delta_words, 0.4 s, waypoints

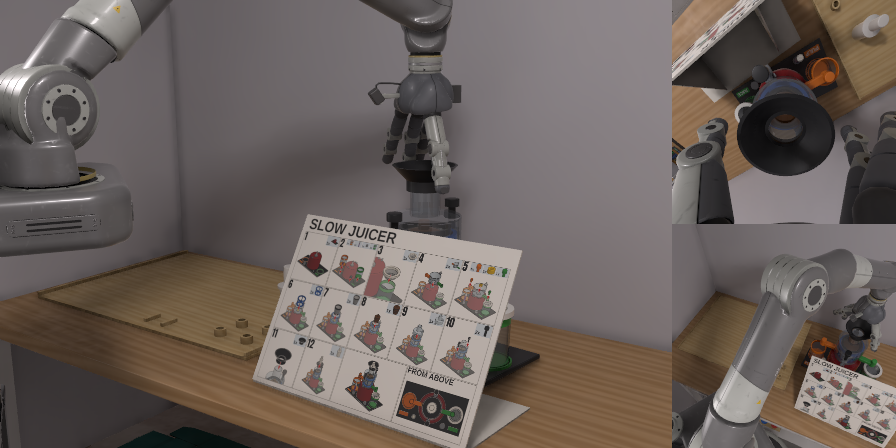R 152 263 1538, 0 100 0, -24 0 97, 152, tips 0 -90 177, 30 122 159, 0 91 178, -30 119 161. Base. Camera 595, 0 22 97, 100 2 0

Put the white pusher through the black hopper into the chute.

R left 6 up 20 close 17t500511499i500501499m500486500r500505496 B500500500
